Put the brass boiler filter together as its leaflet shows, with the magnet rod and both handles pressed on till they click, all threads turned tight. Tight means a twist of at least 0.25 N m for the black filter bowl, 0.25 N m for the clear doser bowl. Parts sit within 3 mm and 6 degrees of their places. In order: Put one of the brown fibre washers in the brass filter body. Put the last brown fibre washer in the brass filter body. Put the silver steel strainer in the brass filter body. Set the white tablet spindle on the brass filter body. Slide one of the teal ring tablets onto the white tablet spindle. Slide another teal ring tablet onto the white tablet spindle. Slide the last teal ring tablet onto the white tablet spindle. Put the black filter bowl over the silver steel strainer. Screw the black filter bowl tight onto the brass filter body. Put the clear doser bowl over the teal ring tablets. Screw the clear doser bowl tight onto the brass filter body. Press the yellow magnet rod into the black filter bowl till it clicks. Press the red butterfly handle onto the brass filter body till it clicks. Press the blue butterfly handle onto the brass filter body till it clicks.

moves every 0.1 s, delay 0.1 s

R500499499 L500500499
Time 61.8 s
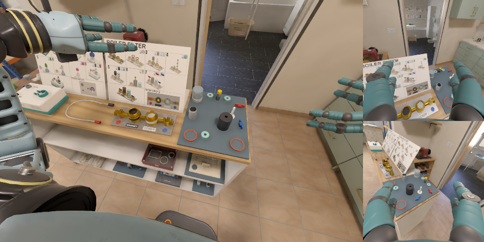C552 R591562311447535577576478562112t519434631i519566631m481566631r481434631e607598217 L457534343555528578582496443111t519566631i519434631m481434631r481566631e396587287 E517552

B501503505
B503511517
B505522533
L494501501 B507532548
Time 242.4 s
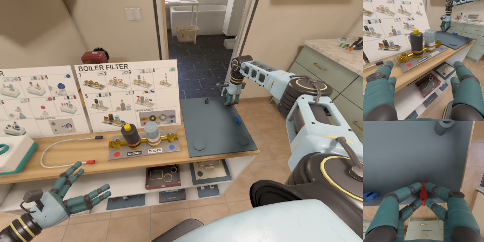C549 R564630395500600500493500600008t518487630i519511630m481512630r481489630e579562321 L429613287550531581585500447111t519566631i519434631m481434631r481566631e435614176 E473549

Rt500504501i500497501m500498501r500503501
Rt500506500i500493500m500495500r500506500
Rt500508499i500492499m500493499r500507499
Rt500507499i500493499m500494499r500507499
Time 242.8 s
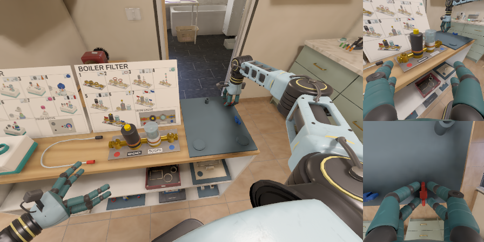C549 R564630395500600500493500600006t518489632i519511632m481513632r481488632e579562321 L429613287550531581585500447111t519566631i519434631m481434631r481566631e435614176 E473549

R500497498t500502499i500498499m500494499r500506499
R499489498t500507497i500489495m500491496r500509496
R498479498t500517491i500472484m500475486r500525486
R495468497t500526483i500461471m500463473r500537472
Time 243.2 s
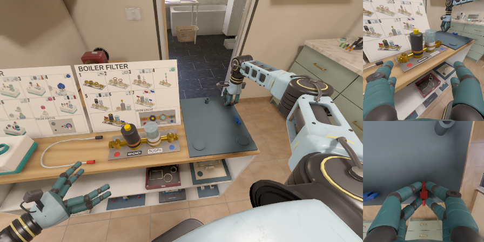C549 R564628395500600500493500600002t518491631i519510632m481510631r481491631e580561320 L429613287550531581585500447111t519566631i519434631m481434631r481566631e435614176 E473549

R492461495t500528481i500459467m500461469r500539468
R489462492
R487467491t500527483r500538469
R488477493
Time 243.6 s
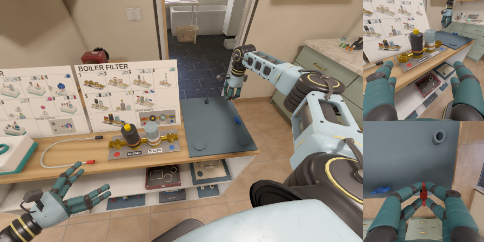C549 R562617394500600501493499600000t518493630i519509631m481509631r481493631e583557320 L429613287550531581585500447111t519566631i519434631m481434631r481566631e435614176 E473549

R491485495
R494492497
hold
R499498498
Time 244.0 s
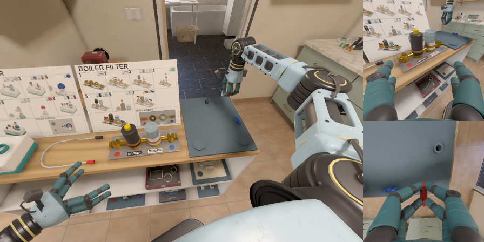C549 R559611392500600501493499600000t518493630i519509631m481509631r481493631e583556319 L429613287550531581585500447111t519566631i519434631m481434631r481566631e435614176 E473549

hold
hold
R489488493
R477477487
R462467480500499500500
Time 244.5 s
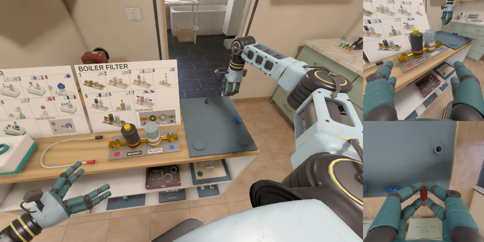C549 R558610392500600500493500600000t518493630i519509631m481509631r481493631e583555319 L429613287550531581585500447111t519566631i519434631m481434631r481566631e435614176 E473549

R453465475
R446467472
R442471471499499500500
R440475470
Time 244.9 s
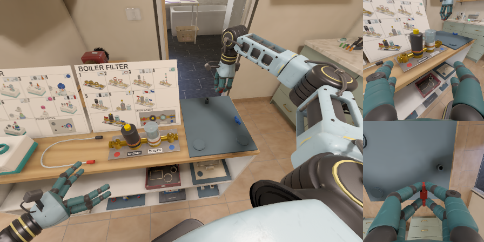C549 R543599385500600501492499600000t518493630i519509631m481509631r481493631e583553320 L429613287550531581585500447111t519566631i519434631m481434631r481566631e435614176 E473549

R438479469
R437483468
R437486467500499500500
R437489467e470493510
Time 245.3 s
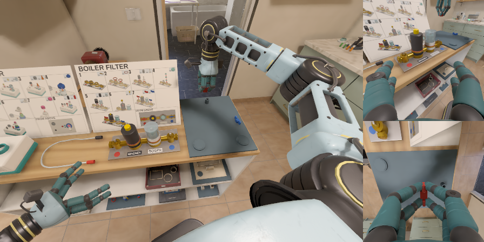C549 R519591373500600500491500600000t518493630i519509631m481509631r481493631e574551324 L429613287550531581585500447111t519566631i519434631m481434631r481566631e435614176 E473549

R437491467
R437492467
R437494468499499501500
R437496468
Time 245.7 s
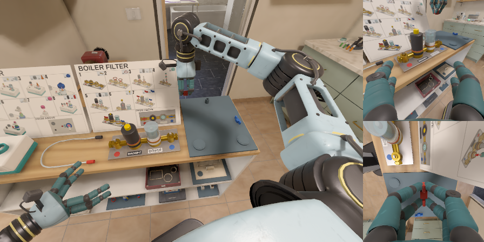C549 R497587363501600501490499600000t518493630i519509631m481509631r481493631e561548327 L429612287550531581585500447111t519566631i519434631m481434631r481566631e435614176 E473549

R437497468
R437499468500499501500
R437501468
R437503469
